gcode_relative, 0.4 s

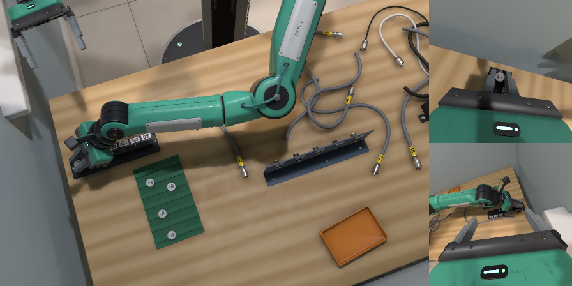R 470 -291 247, 70 51 -50, 51 -85 -14, 110. L 669 -253 36, 44 -56 -70, -79 -61 0, 21. Camera 842 155 1037, -29 -6 -96, -21 98 0

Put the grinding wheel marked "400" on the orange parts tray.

T1 G91 G1 X0.0 Y0.1 Z0.0
T2 G91 G1 X-0.2 Y0.0 Z17.8 A0.0 B0.0 C0.0 S16.6
